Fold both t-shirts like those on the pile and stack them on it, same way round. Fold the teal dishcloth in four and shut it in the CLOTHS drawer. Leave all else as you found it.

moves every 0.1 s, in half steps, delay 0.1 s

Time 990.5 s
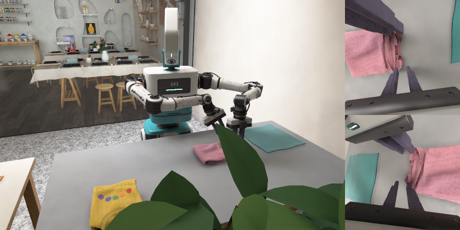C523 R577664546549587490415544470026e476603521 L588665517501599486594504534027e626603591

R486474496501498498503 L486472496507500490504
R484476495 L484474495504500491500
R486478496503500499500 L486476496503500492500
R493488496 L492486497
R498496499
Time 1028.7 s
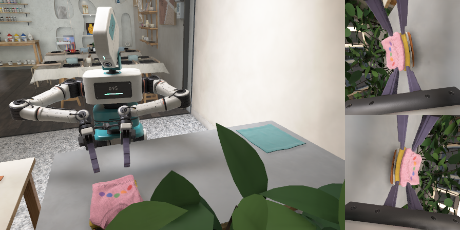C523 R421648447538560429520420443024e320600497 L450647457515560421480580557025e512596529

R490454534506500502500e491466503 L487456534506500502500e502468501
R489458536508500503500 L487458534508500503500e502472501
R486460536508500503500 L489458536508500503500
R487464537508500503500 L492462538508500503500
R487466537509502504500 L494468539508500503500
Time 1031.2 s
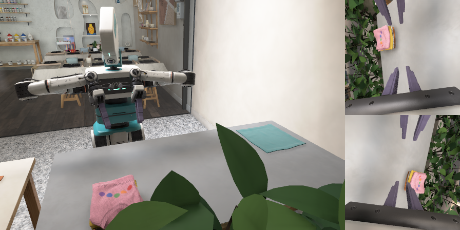C523 R426623503541576449536436432024e329581509 L461623521519576438464564567025e520582584

R500500500 L500500500 B449497554
B458498545
B470499532
B485499517
R498502496 L499502494 B497500506
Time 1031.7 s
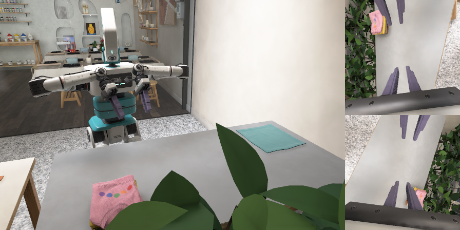C523 R433623526548576456545436439024e337581518 L465623550528576441454565561025e515582619

R499504494 B502500506
R501502498 L501502498 B503500513
B503500522
R502500501 L502500501 B503500530
L502500501 B504500537
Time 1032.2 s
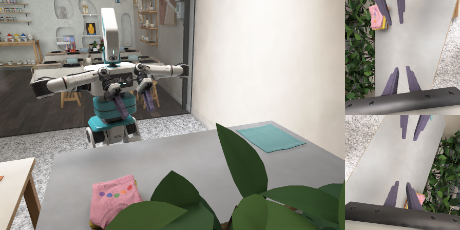C523 R441623528551576459550436442024e345581513 L472623553532576443450564558025e516582627

B505501544
B506501550
R502500501 L502500501 B507500555
B508500560
B508501566
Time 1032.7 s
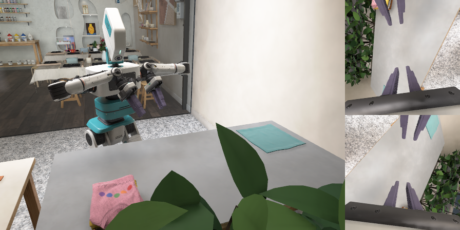C523 R462623536557576469559436451024e366581506 L487623567541576450441564548025e518582644

R502498501 B509501570
B509501573
R500500500 B510500576
B510500579
L502500501 B510501580
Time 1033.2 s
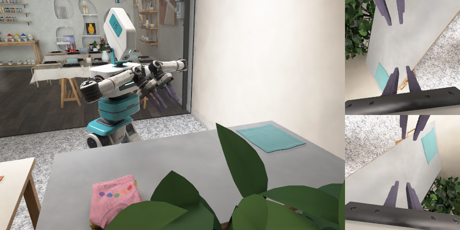C523 R493623559564576488571436472024e416581501 L508623596555576465429564528025e512582682

B510501581
B511501581
B511501580
B510501579
B509500577
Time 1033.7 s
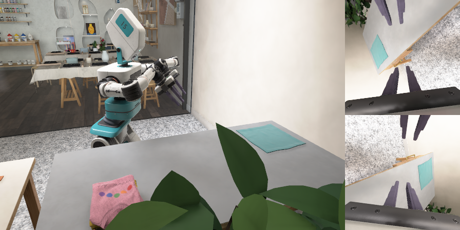C523 R515623587564576506576436493024e452581508 L518623627563576482424564507025e500582708

B509500574
B509501571
B509501567
B508500562
B507500557
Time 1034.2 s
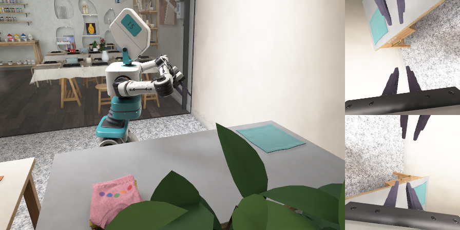C523 R527623622560576525575436516024e494581531 L519623661565576501425564483025e474582735

L499500497 B507500552
B506500545
B505501538
R499500497 B504501532
B503500525
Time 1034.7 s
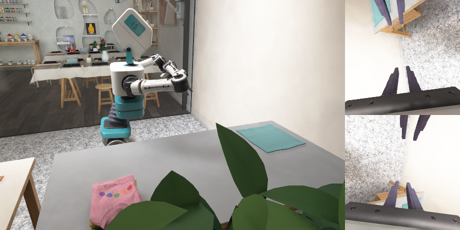C523 R529623642555576535571436529024e512581547 L514623680564576512429564471025e459582745

L501500498 B502500517
R499500497 B501500510
B502500503
B507500500
R503500499 B515500500
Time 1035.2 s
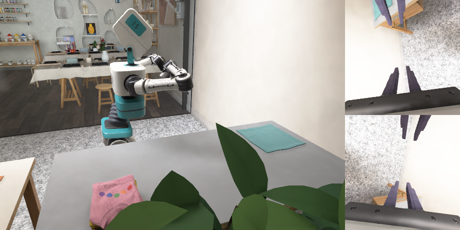C523 R530623647554576537570436531024e516581551 L514623683564576514430565469025e455582747

B523500500
B532500500
B540500500
B546500500
B552500500
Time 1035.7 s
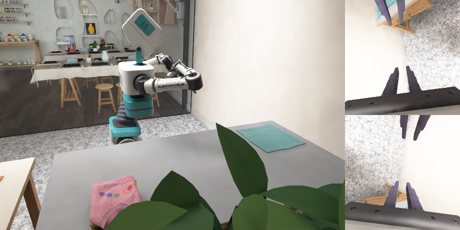C523 R546623652554576537570436531024e529581555 L530623689564576514430565469025e469582751

B557500500
B562500501
B565500501
B566500500
B567500500
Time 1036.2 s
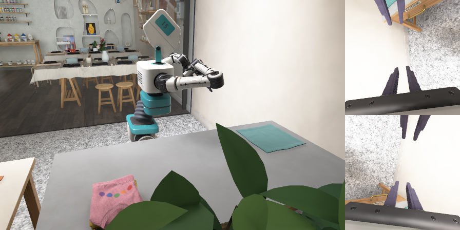C523 R578623664553576537570436531024e561581566 L562623700564576514430564469025e500582762

B568500500
R500500500 B567500500
B564500500
B560500500
B556500500
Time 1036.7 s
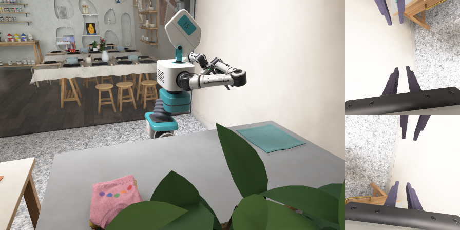C523 R613623676553576537570436531024e596581579 L597623713563576514430564469025e535582775

B551500500
B544500500
B537500500
B530500500
B522500500
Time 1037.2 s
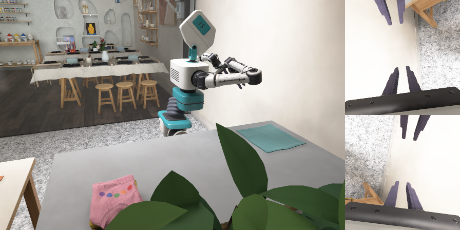C523 R637623684553576537570436531024e621581588 L621623721563576514430564469025e561582784

B513500500
B505500500
B502500496
B504500487
B508500477
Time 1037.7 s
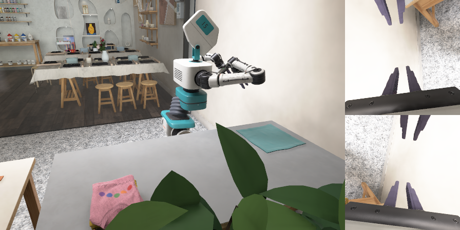C523 R642623685554576536570436530024e627581589 L626623722564576514430564469025e568582786

B511499468
R501500498 L501500498 B514499459
B517499451
L501500498 B519499444
B520499438
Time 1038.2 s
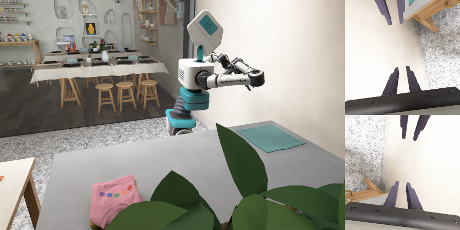C523 R650623668559576528574436519024e622581577 L640623707565576504426564480025e590582780

L501500498 B522499433
R499500497 B524499428
B525498425
B525498423
L498500499 B525498422
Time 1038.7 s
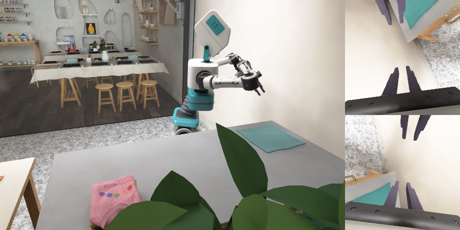C523 R658623636564576511577436498024e606581557 L659623676564576486423564501025e629581761

L498500499 B526498421
B526498422
B524498425
B523499429
B522499433
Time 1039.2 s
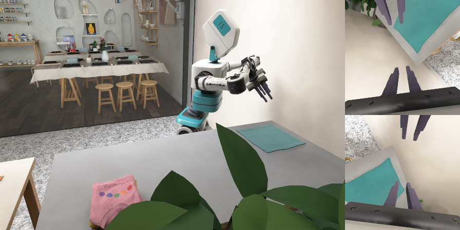C523 R656623600564576491573436476024e583581540 L669623638557576468427564524025e666582728

B520499438
B518499445
R499500502 B516499452
B513499460
R498500499 L498500499 B498498509
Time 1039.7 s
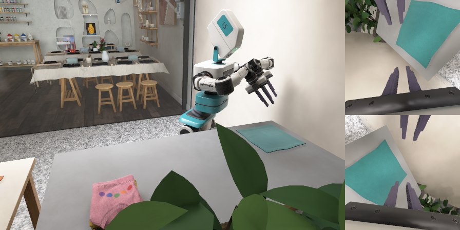C523 R651623582562576481568436464024e566581533 L670623617551576459432564536025e684581701

B495498516
hold
hold
hold
hold
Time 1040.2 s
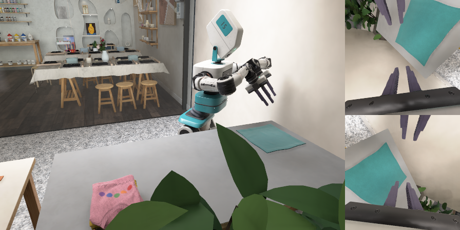C523 R652623584563576483569436466024e569581534 L670623620552576460431564534025e681582705

hold
hold
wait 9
R498506489499496504500 L491506496501496503500
R494510480498494506500 L481510492500494507500
R493514474500492507500 L478514490499492509500
